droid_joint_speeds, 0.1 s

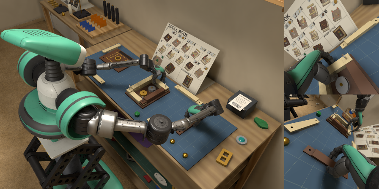R joints 82 46 -81 44 121 -84 -97, 567 -353 26, 0 0 -100, 1 100 0, 26, tips 15 26 124, 24 67 125, 6 67 125, -9 40 64, -21 39 58. L joints 63 6 -53 71 19 -80 47, 631 -13 51, 0 1 -100, -100 0 0, 37, tips 15 -21 124, 23 -73 125, 6 -73 125, -10 -40 66, -21 -39 59. Torso joints 257. Base. Camera -193 -859 1081, 46 56 -70, 77 -63 0

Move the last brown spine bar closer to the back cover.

[0.00, 0.00, 0.00, 0.00, 0.00, 0.00, 0.00, 0.76, 0.000, 0.000, 0.000, 0.000, 0.000, 0.000, 0.000, 0.000, 0.000, 0.000, 0.000, 0.000, 0.000, 0.000, 0.000, 0.18, -0.01, 0.12, 0.13, 0.10, -0.29, -0.08, 0.62, -0.001, -0.021, 0.000, -0.004, 0.011, 0.000, 0.000, 0.015, -0.005, 0.000, 0.000, 0.000, 0.000, 0.000, 0.000, 0.000, 0.000, 0.000, 0.00]
